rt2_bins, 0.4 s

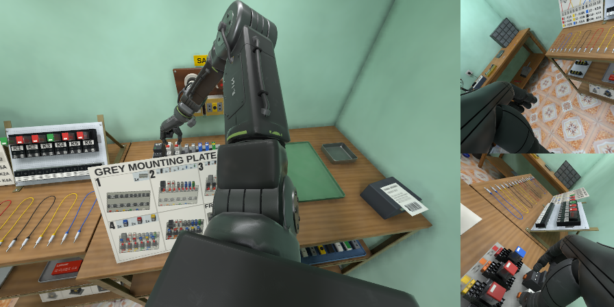R 429 -541 965, 5 1 -100, 94 35 5, 20, tips 13 17 104, 13 62 105, 5 37 61, -9 34 54, -18 33 47. L 507 257 1160, 0 0 -100, -100 0 0, 81, tips 13 10 103, 18 -89 104, 3 -90 105, -11 -90 102, -24 -88 86. Base. Head -75 43. Camera 75 -81 1408, 19 -71 -68, -97 -26 0

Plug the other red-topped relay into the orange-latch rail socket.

0 70 86 140 126 132 128 191 128 128 128 127 128 128 128 128 129 128 128 128 128 128 128 128 128 128 128 128 128 0 128 128 128 128 128 128 128 128 128 128 128 128 128 128 128 128 128 128 128 128
